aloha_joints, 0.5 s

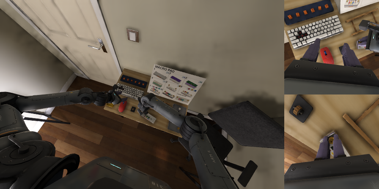R joints 52 -3 -95 62 -67 -32 -84, 373 65 45, 0 0 -100, 81 -58 0, 15. L joints 31 74 -71 125 -21 -32 -103, 405 250 201, 51 -29 -81, -50 -87 0, 60. Torso joints 635. Base. Camera 213 19 902, 34 12 -93, 34 -94 0
[0.546, 1.298, -1.247, 2.181, -0.363, -0.556, -1.805, 0.64, 0.910, -0.048, -1.664, 1.088, -1.177, -0.551, -1.463, 0.15, 0.635, 0.000, 0.000, 0.000]

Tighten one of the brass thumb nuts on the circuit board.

[0.546, 1.298, -1.247, 2.181, -0.362, -0.556, -1.806, 0.64, 0.749, -0.035, -1.376, 1.054, -1.243, -0.798, -0.506, 0.00, 0.635, 0.000, 0.000, 0.000]
